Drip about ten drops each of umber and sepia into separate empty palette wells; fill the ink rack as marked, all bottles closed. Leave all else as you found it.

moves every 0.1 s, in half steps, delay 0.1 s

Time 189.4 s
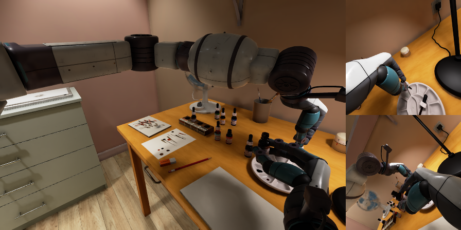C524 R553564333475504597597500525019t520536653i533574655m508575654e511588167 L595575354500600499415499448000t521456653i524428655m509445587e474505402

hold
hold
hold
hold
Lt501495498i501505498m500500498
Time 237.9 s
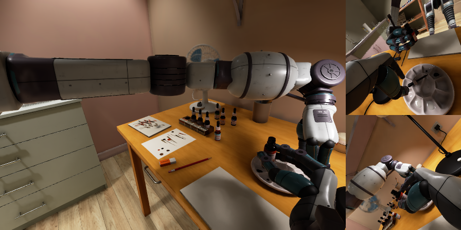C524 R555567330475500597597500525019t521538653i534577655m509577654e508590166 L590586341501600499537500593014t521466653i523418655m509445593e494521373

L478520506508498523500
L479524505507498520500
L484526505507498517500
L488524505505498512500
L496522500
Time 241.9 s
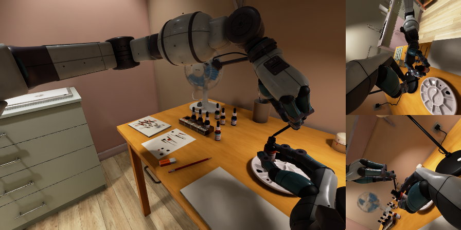C524 R555567330475500597597500525019t521538653i534577655m509577654e509590165 L570548338548587507495495600003t521460652i524428655m509444579e451505420

L468476483506480460500e440454527
L470478484507482463500e456480517
L468480483509484466500e468524517
L471480487511484467500e483568511
L474482488511482467500e493596505
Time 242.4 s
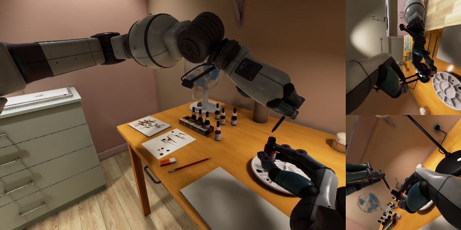C524 R555567330475500597597500525019t521538653i534577655m509577654e508590165 L561539333575561525472495596003t521460652i524428655m509444579e436500427

L474482488511478463500e499604497
L471486487514476457500e507602488
L471494487513476459500
L479512489511480467500
L488526493510488478500
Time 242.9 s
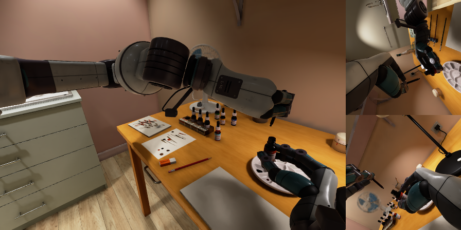C524 R555567330475500597597500525019t521538653i534577655m509577654e508590166 L554534331584530545453499588003t521460652i524428655m509444579e436525426

L495534497506494489500
L498528499
hold
L500504500
hold
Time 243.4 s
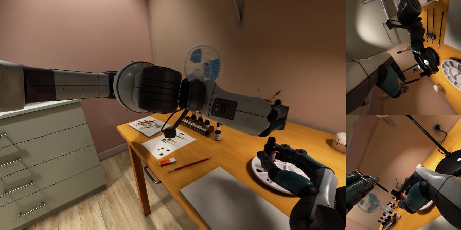C524 R555567330475500597597500525019t521538653i534577655m509577654e508590166 L552539330584523549450500586003t521460652i524428655m509444579e436536423

hold
L501502498496500495500
L502504496492500493500
L502506496492500493500
L502504496495500493500
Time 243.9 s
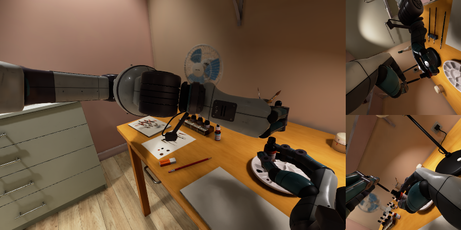C524 R555567330475500597597500525019t521538653i534577655m509577654e508590166 L553540329585522548450504586003t521460652i524428655m509444579e435539423

L502510496
L501512498
L500514500
L500512500t502493498
hold
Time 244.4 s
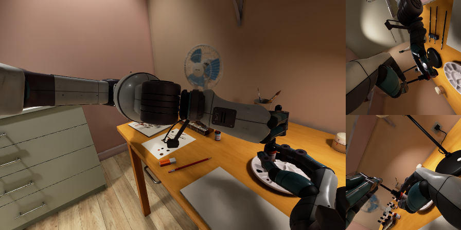C524 R555567330475500597597500525019t521538653i534577655m509577654e508590166 L553543329585521548450507586003t521460652i524428655m509444579e434544422

L500502500
hold
hold
L500508500
L500516500e496506498
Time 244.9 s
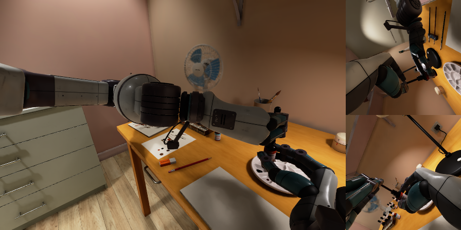C524 R555567330475500597597500525019t521538653i534577655m509577654e508590166 L553543329585520548450507586003t522460652i524428655m509444579e433545422

L502528501e493514496
L502536501e490520497
L499538502498504499500
L498532504498510499500
L497526505500520500500
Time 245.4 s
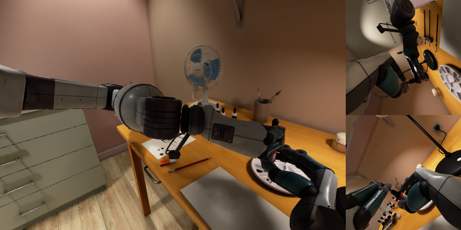C524 R556567330475500597597500525019t521538653i534577655m509577654e508590166 L553551329586521546452508587003t522460652i524428655m509444579e431549421

L496520507500526500500
L496514507500524500500
L497510505500518500500
Rt504534487i497483494m499484493
hold
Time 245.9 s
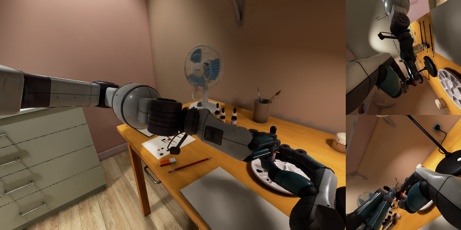C524 R555567330475501597597500525019t521538653i534577655m509577654e508590166 L552556330593520530468507594003t522460652i524428655m509444579e421546426

hold
hold
L500500500499496502500t501496499i501504499
L501500498499492502500t501500500i500501500
L501500498500494500500t500501500i500499500
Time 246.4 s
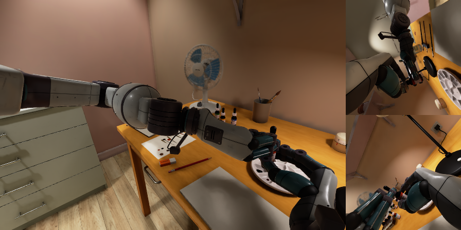C524 R555567330475501597597500525019t521538653i533577655m510577654e508590166 L552556330593521531466508594004t522460652i524427655m509444579e421546426

L500502500t500501500
Lt500501500i500499500
L500500500499498502500t500501500i500499500
L503498499498490508500t500505500i499495500m500500501
L505496496493480517500t500507500i499489499m500499504
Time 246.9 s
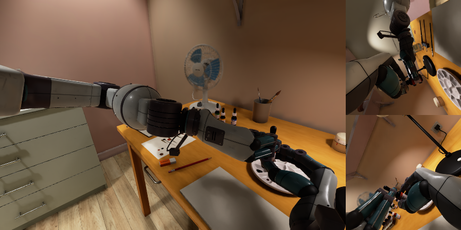C524 R555567330475501597597500525019t521538653i533577655m510577654e508590166 L552556330591522534463508593007t522462653i524425655m509444579e422547425

L507494492485464528500i499488499m500501508e583480477
L510492494479450539500i499494500m500504508
L513490493469438545500t500500501i500499500m500502509
L515490494462430545500m499500506
L514490496459426539500i500502500m500500503e621504420
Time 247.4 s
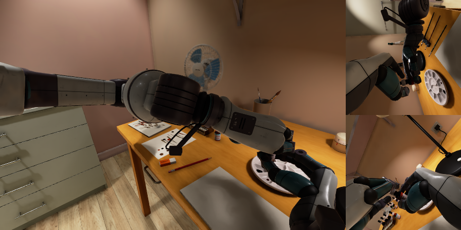C524 R555567330475500597597500525019t521538653i533577655m510577654e508590166 L554555330560556558427507568017t522468653i523415655m509447589e444544417

L513490500456426531500m500499502
L513490505454426523500
L513494509455426516500
L512496511457424508500e544504456
L510496510459424500500e533458489
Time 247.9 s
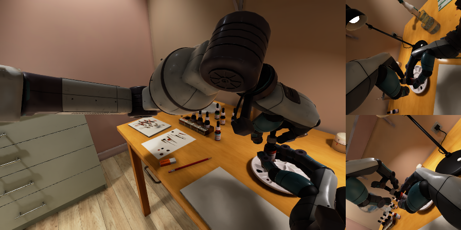C524 R555567330475500597597500525019t521538653i533577655m510577654e508590166 L555555330509586550401503512016t522467654i523416655m509446592e467550397

L508494511464426494500e522432510
L503496511466426491500m499500501e516432513
L501496510471426487500e509416521
L501500510476426485500e512392520
L501496507481426485500e513378514
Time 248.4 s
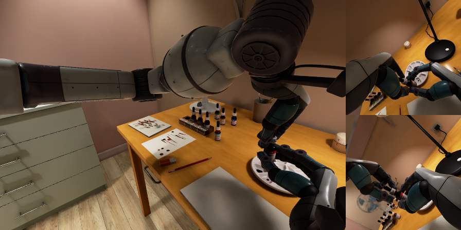C524 R555567330475500597597500525019t521538653i533577655m510577654e508590166 L556555332491599514420501440016t522467654i523416655m508446593e473534398

L500498504485426485500e514380503
L499496502490426485500e521378486
L499498502494426490500e527384471
L500498500497426496500e534392455
L501498498500426500500e532404449
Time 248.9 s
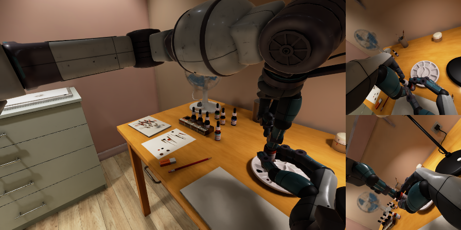C524 R555567330475500597597500525019t521538653i533577655m510577654e508590166 L556555333499600500477500403016t522467654i523416655m508446593e478502397

L503498499500430500500e530420448
Re503498499 L503498499500440500500e523440453
L501500498499456502500e517458464
L501500498499472502500e511462472
hold
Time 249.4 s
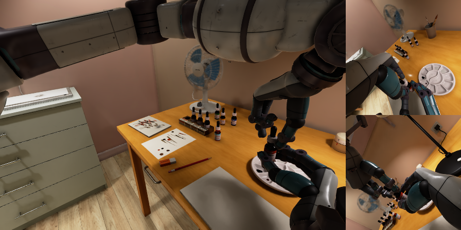C524 R555567330475500597597500525019t521538653i533577655m510577654e508590166 L556555333500600500530499405016t522467654i523416655m508446593e484483386

L500500500500496500500
hold
hold
L499498497500506500500t499498500i500501500e500488496
L500496496500508500500t499494500i500505500e497474494
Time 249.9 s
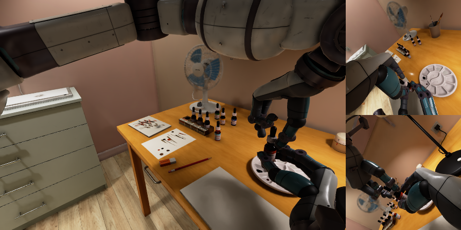C524 R555567330475500597597500525019t521538653i533577655m510577654e508590166 L556555333500600500533499406016t522467654i523416655m508446593e485480384

L500494496500506500500
Lt500494500i500505500
Lt500494500i500505500
Lt500499499i500505500
Li501505500
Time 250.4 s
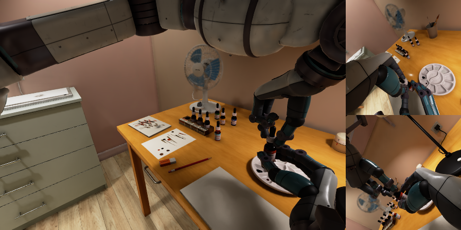C524 R555567330475501597597500525019t521538653i533577655m510577654e508590166 L556554332500600500530500404006t521461654i523422655m508446593e484477383

L500500500500502500500t501494499i501504499m501500499
L500502500500512500500t501488498i501506498m501500496e495478497
L500502500500526500500t502484496i502509496e487446491
L498502499500548500500i501510496m500500496e477442501
L498502499500566500500t501487496i502512496m500500496e466462525
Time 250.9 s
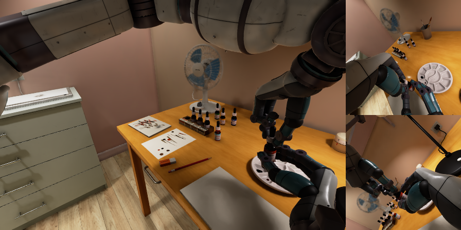C524 R556567330475501597597500525019t521538653i533577655m510577654e508590166 L556555332500600500516500401004t522459653i524424655m509446589e483471382

L499502502498582499500m500500496
L501504503499592497500m500500496
L502502501497596496500m500500496
L500502500496596498500
L500502500496596498500m500500496e427516576
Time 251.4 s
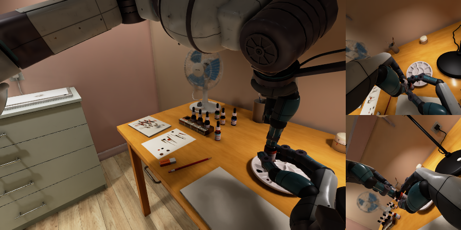C524 R556567330475501597597500525019t521538653i533577655m510577654e509589165 L556555332499600500440499420004t522459653i524424654m509445583e471466394

L500502500497596496500
L500502500497594496500e427524568
L500504500496590498500m500499498
L502502501496584498500e448530547
L502504501496576498500
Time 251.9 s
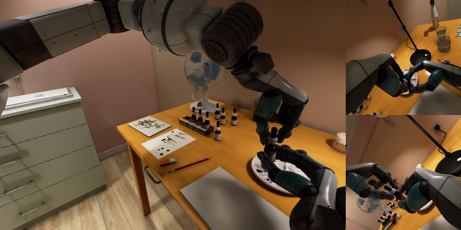C524 R555567330475500597597500525019t521538653i533577655m510577654e508590165 L556555332499600501400499492004t522459653i524424654m509445579e454471411

L503504499496570498500e472526526
L501504498496566500500
L501502498496564500500
L503502499497564501500e500578521
L502502501497564501500e509598516
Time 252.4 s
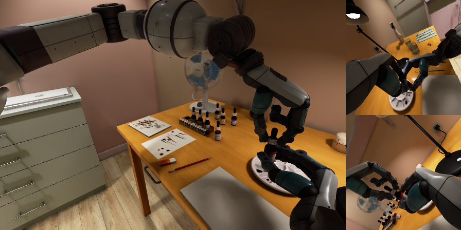C524 R555567330475500597597500525019t521538653i533577655m510577654e508590165 L556555332500600501412500548004t522459653i524424654m509444579e447479418

L500504500497564501500
L500504500497568501500
L501500498500576500500e543562480
L502502496500582500500
L501502498499588502500e567544456
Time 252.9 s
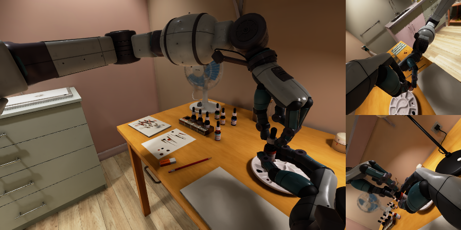C524 R555567330475500597597500525019t520538653i533577655m510577654e508590166 L557555332501600501464500593004t522459653i524424654m509444579e453499418

L501504498499592502500
L501502498499588502500e575518441
L499500497501580503500
L498500499501562503500
L498500499501540503500e534498466
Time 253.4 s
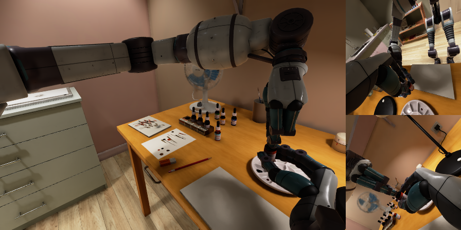C524 R556567330475500597597500525019t520538653i533576655m510577654e508590166 L557556332501600499534501594004t522459653i524424654m509444579e470507405

L500500500502520501500
Lt500490497i501511497
L498502499t500494499i501507499
Lt500495499i501506499m500500501
Lt500496499i501505499
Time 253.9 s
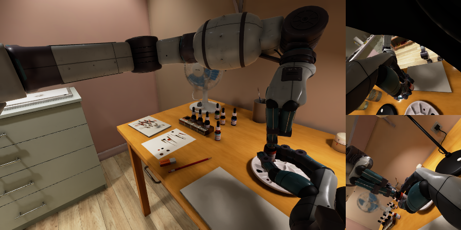C524 R555567330475500597597500525019t520538653i533576655m510577654e508590166 L556556331500600500551500586005t522459653i524423655m509444579e475507401

L500500500500496500500t500498499i500502499
L500502500500492500500t500499500i500500499m500500499
Lt500500499i500499500m500500499
Li500499500
L500500500t500501500
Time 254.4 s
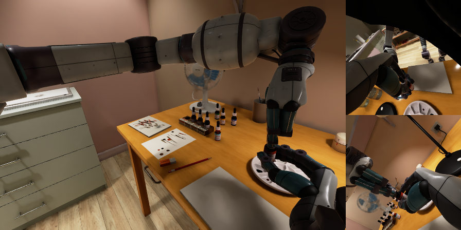C524 R555567330475500597597500525019t520538653i533576655m510577654e508590165 L556556331500600500548500588007t522461653i524422655m509444579e474507402

L500500500500498500500t500502500i499497500
L500500500500488500500t500508500i499493499m500501504
L500500500500474500500i499494500m500501508
Rt506534487i498484494m498483493 L499500502500452500500t500505500i500497500m500502509e462496536
L497500501499430502500m500501509
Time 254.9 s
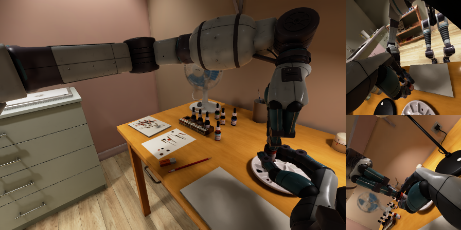C524 R556567330475500597597500525019t520538653i533576655m510577654e508589165 L557556331500600500535500594016t522468653i523416654m509446584e472507403

L497500501499412502500i500501500m500500503e430482558
L499500502500404500500m500500503
L499498502499410497500m499499503e425456550
L497500501498418499500
L499500502498424499500
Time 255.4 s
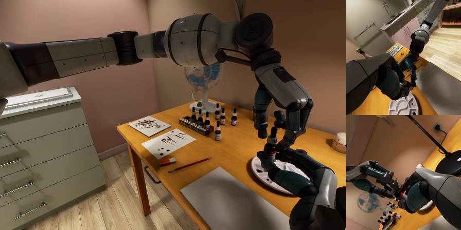C524 R555567330475500597597500525019t522538653i533577655m509576654e509590165 L556556332499600501458499591016t521468653i523416655m509446592e455500416

L500500500499430497500e463436514
L500500500499434497500
L498500499500436500500
L499500502500436500500e491454495
L499500502501436498500
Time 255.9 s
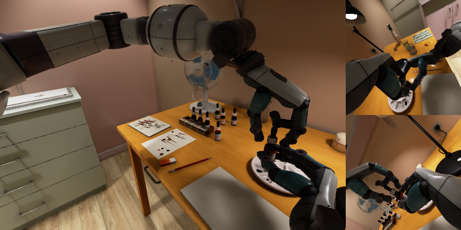C524 R555567330475500597597500525019t522538653i533577655m509576654e509590165 L556556332499600499412499548017t521468653i523416655m508446593e447484419

L499502502501436498500
L500500500503432499500
L500500500504424502500
L500500500504416502500e551476460
L500500500504408502500
